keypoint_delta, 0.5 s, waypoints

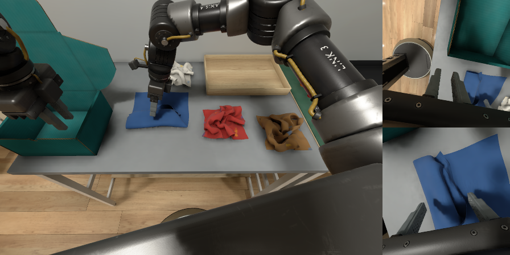R -137 446 418, -26 96 -9, 2 10 99, 85. L -312 309 237, 0 100 0, 1 0 100, 22. Base. Head -14 55. Camera 512, 0 82 57, 100 0 0

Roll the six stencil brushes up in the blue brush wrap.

R501504466500511521500491522 L500500500
